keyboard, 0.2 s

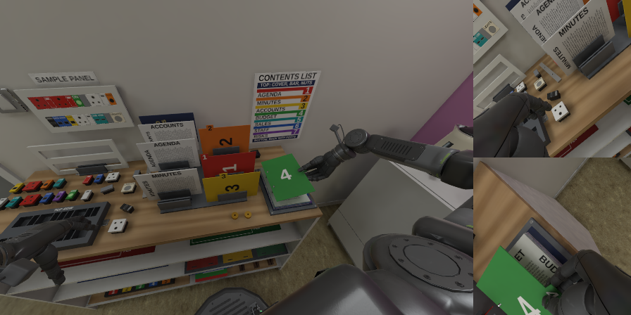R 270 479 448, -92 36 -12, 32 91 25, 0, tips 15 41 123, 21 52 125, 4 50 124, -13 48 121, -27 49 109. L -393 436 135, 0 100 0, 8 0 -100, 96, tips 15 12 123, 21 -106 124, 4 -106 125, -13 -107 122, -28 -104 102. Base. Camera 580, 0 67 74, 100 -1 0

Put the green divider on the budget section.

R> d1 f12 k1 j4
